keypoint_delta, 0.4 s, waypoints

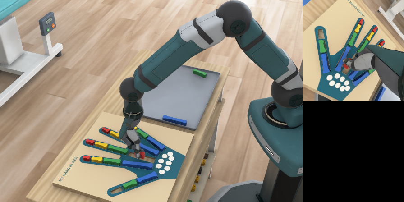R -35 938 881, 55 79 -25, -72 61 34, 0, tips 45 48 119, 20 46 120, 5 41 64. Base. Camera 1001, 0 64 77, 100 0 0

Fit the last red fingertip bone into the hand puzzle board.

R430506376511502588508502570t499501500i500500500m500499500 B500500500
